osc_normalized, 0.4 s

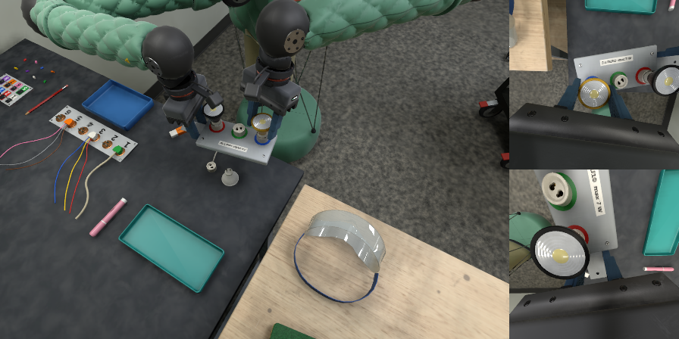R 561 -541 193, 4 4 -100, 73 -68 0, 31. L 655 -415 239, 11 -23 -97, -91 -42 0, 49. Camera 1004 -575 725, -46 18 -87, 41 91 -2

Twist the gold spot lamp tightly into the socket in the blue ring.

[0.000, 0.000, 0.000, -0.003, 0.002, 0.006, 1.00, 0.003, -0.004, -0.003, -0.009, -0.002, 0.005, -0.15]
